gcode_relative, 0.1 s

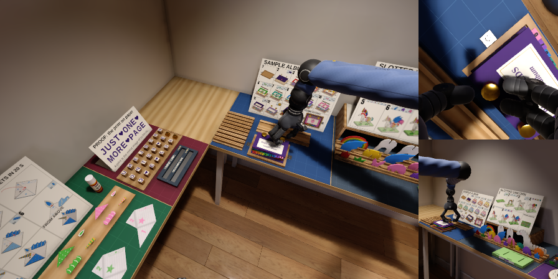R 815 -300 843, 0 0 -100, -46 89 0, 34, tips 0 -29 158, 15 28 160, -15 27 160. Base. Camera 136 0 1588, 66 6 -75, 9 -100 0

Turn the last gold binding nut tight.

G91 G1 X0.6 Y0.2 Z-0.5 A0.0 B0.0 C10.6 S34.4
